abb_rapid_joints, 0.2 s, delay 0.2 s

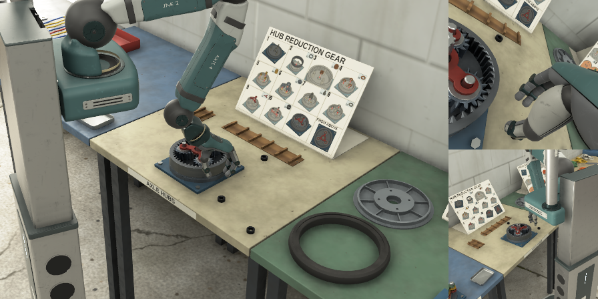R joints 8 72 137 -65 -1, 371 -29 67, 0 -1 -100, 99 -13 0, 35, tips 15 22 124, 24 72 126, 6 72 125. Torso joints 872. Base. Camera -263 -1368 1084, 37 76 -54, 91 -42 3
MoveAbsJ [8.1,71.7,136.5,-65.1,-0.9], vmax, fine, tool0;
g_MoveTo 35.1;
Set_thumb [15.2,21.8,124.5];
Set_index [24.0,71.9,125.6];
Set_middle [6.0,71.9,125.4];
Set_torso [871.5];
Set_base [0.0,0.0,0.0];

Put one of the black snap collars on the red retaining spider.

MoveAbsJ [15.6,76.5,132.3,-65.7,0.0], vmax, fine, tool0;
g_MoveTo 28.7;
Set_thumb [15.3,25.5,124.3];
Set_index [24.0,68.3,125.6];
Set_middle [6.0,68.5,125.4];
